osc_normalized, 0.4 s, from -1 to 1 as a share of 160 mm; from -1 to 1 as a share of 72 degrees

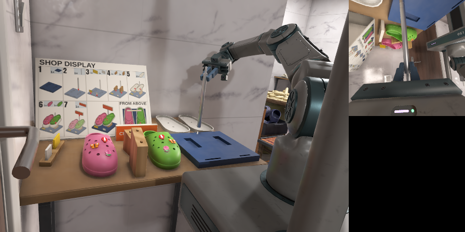R 607 -44 1057, -51 72 -47, -82 -57 0, 15. Camera -248 420 1159, 89 -37 -27, -35 -93 11

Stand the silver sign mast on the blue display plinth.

[-0.001, -0.003, -0.082, 0.003, 0.013, -0.007, 0.99]
